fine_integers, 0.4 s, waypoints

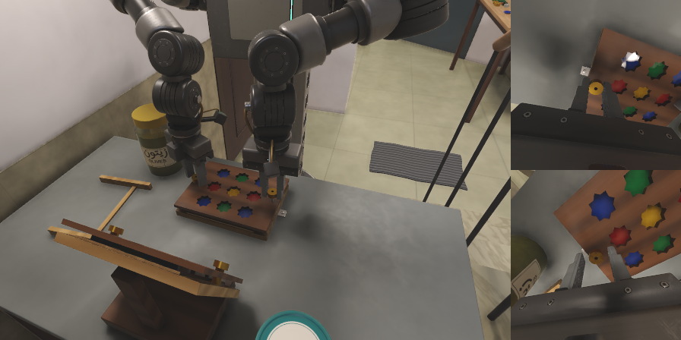R 553 -59 54, 0 0 -100, 44 90 0, 39. L 570 136 68, 0 0 -100, 1 -100 0, 22. Base. Camera 1011 251 517, -72 -25 -65, -29 96 -4
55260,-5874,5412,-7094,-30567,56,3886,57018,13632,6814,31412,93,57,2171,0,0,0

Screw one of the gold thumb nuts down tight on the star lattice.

55261,-5858,5412,-7101,-30565,58,3886,56606,13613,6042,31392,60,37,0,-1,0,-4
